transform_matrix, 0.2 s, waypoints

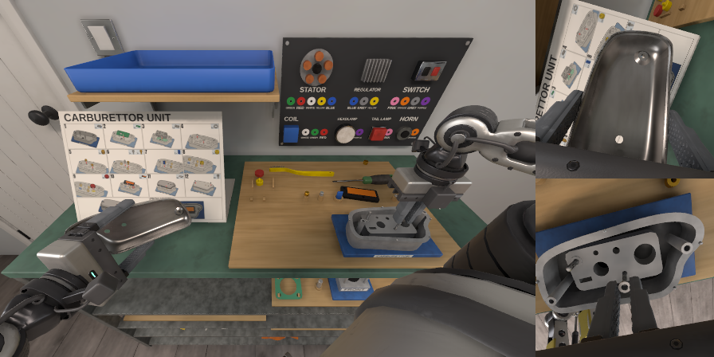R 177 -449 110, 0 0 -100, -55 -84 1, 12. L 446 45 136, 71 -68 -20, -25 3 -97, 89. Base. Head -33 40. Camera 112 -46 451, 64 -42 -64, -54 -84 0
right matrix: 0.837 -0.547 -0.005 0.177 -0.547 -0.837 -0.003 -0.449 -0.002 0.005 -1.000 0.110; gripper: 0.012
left matrix: -0.661 -0.253 0.707 0.446 -0.735 0.027 -0.677 0.045 0.152 -0.967 -0.204 0.136; gripper: 0.089
base: 0.000 0.000 0.000
head: -0.575 0.698

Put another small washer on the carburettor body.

right matrix: 0.838 -0.546 -0.001 0.176 -0.546 -0.838 0.004 -0.450 -0.003 -0.003 -1.000 0.110; gripper: 0.010
left matrix: -0.661 -0.251 0.707 0.446 -0.735 0.026 -0.677 0.045 0.151 -0.968 -0.202 0.136; gripper: 0.079
